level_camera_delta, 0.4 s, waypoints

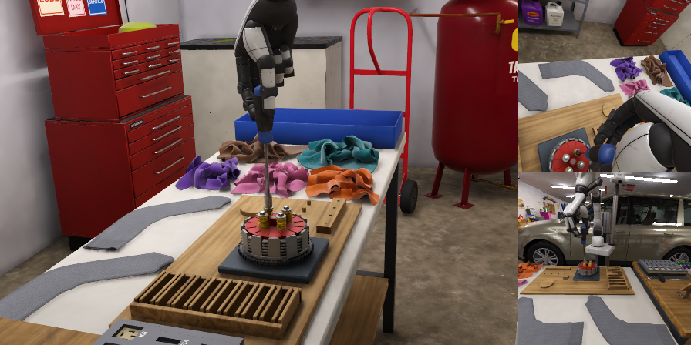R 0 204 1024, 10 94 -32, -32 33 89, 25, tips 21 43 176, 33 88 178, 9 90 177, -14 61 80, -31 59 72. Base. Camera 506, -1 30 95, 100 4 0

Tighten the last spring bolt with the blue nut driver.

R503500500500596498486t502518495i499491497m500491496r500500500l501500500 B500500500
